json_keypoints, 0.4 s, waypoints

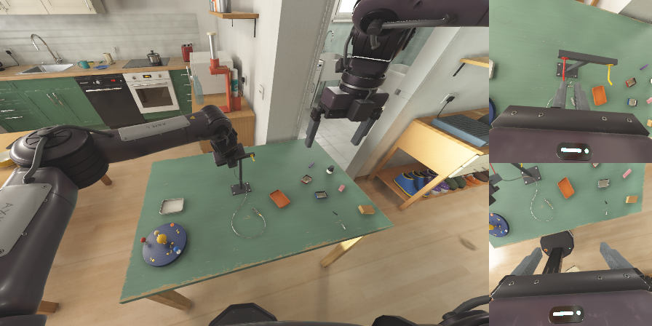R 447 -248 517, 0 0 -100, 0 -100 0, 110. L 630 5 280, 45 -10 -89, 16 -97 19, 14. Camera 138 -7 756, 72 -5 -70, -7 -100 0
{"right": {"points": [447.2, -248.1, 636.9, 447.3, -182.6, 517.1, 447.3, -312.6, 516.6]}, "left": {"points": [576.8, 17.0, 386.7, 633.1, -11.7, 283.3, 627.7, 20.8, 276.8]}}

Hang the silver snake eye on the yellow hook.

{"right": {"points": [447.9, -249.1, 636.4, 448.2, -183.7, 516.6, 448.2, -313.7, 516.1]}, "left": {"points": [600.6, -37.0, 388.5, 643.5, -75.1, 282.6, 640.4, -56.3, 276.5]}}
